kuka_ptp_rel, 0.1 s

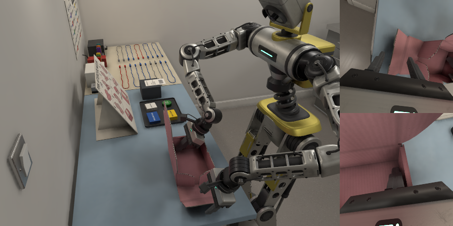R joints 82 2 -125 93 42 -78 116, 456 -21 25, 60 -20 -77, -12 -98 16, 0. L joints 49 67 -71 96 85 -47 19, 464 294 45, 30 -36 -88, -12 -93 34, 62. Torso joints 452. Base. Camera 744 890 789, -23 -82 -52, -96 29 -3

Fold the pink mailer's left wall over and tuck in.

R: GRIP(0.4)
L: PTP_REL {A1 0.09, A2 -0.55, A3 -0.08, A4 0.41, A5 -0.60, A6 -0.21, A7 0.86}
